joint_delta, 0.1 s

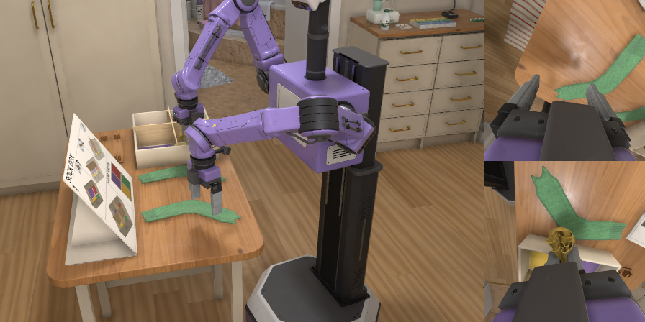R joints 167 13 9 128 -8 -50 -69, 397 -224 123, 0 1 -100, 97 24 0, 15. L joints 129 34 49 107 -40 -80 93, 476 145 107, 0 0 -100, 25 -97 -1, 94. Torso joints 651. Base. Camera 864 1317 917, -34 -81 -48, -92 40 -1

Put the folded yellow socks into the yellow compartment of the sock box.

R530557458527441481569497 L500498500499500500501500 B500500500
